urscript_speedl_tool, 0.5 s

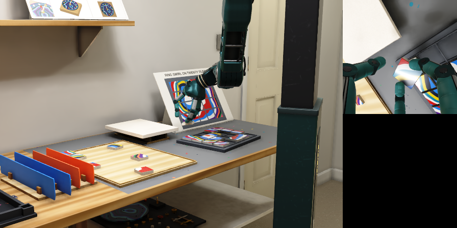R 60 375 1840, -32 95 1, 90 31 -31, 48, tips 0 -36 153, 23 13 153, -29 17 152. Base. Camera 479, 0 19 98, 100 0 0

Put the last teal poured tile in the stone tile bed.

speedl(in_tool([0.149, 0.105, 0.022, 0.35, 0.40, 0.57]), a=5)
rq_move(198)
set_thumb([0.000, 0.000, 0.000])
set_index([0.000, 0.000, 0.000])
set_middle([0.000, 0.000, 0.000])
set_base([0.000, 0.000, 0.000])
